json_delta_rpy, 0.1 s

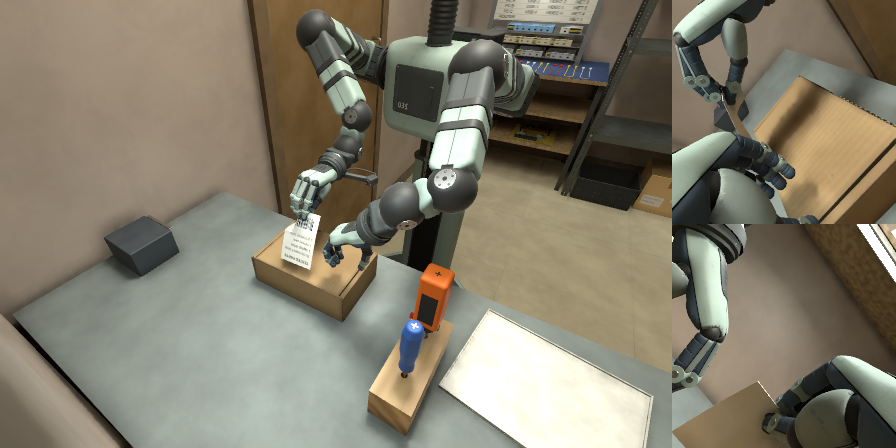R 586 69 994, 66 14 -74, 71 19 67, 0, tips 13 37 104, 16 44 105, 3 45 105, -10 39 101. L 571 180 932, -3 -2 -100, -24 97 -1, 35, tips 12 -16 104, 18 -63 105, 3 -63 106, -11 -64 102. Base. Camera 922 507 1391, -55 -57 -61, -71 70 -2

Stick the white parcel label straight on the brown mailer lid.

{"right": {"position": {"x": 0.3, "y": 0.3, "z": -4.9}, "rotation": {"roll": -0.8, "pitch": -0.1, "yaw": -0.5}}}
